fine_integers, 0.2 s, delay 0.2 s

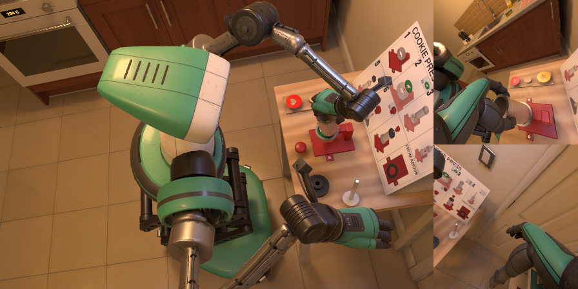R 410 -342 380, 0 0 -100, 100 0 0, 96, tips 15 -12 123, 21 106 124, 4 106 125, -13 107 122, -28 104 102. L 467 44 178, 1 1 -100, 53 -85 -1, 46, tips 15 -15 124, 24 -74 125, 6 -79 126, -10 -43 56, -22 -42 51. Base. Camera 265 -529 1224, -12 45 -88, 98 -9 -18
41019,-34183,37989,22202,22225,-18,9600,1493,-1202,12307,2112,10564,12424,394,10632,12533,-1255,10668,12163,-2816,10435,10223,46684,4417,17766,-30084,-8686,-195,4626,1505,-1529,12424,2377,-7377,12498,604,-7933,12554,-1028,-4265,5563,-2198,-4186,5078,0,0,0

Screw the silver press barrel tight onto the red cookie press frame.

40978,-34180,38014,22199,22223,-13,9600,1492,-1200,12307,2112,10562,12425,393,10631,12533,-1256,10665,12164,-2816,10434,10224,46837,4523,17666,-30053,-8669,620,3081,1510,-2966,12227,2347,-6929,12513,607,-6814,12342,-1064,-4214,5617,-2132,-4105,5156,-2,-3,0
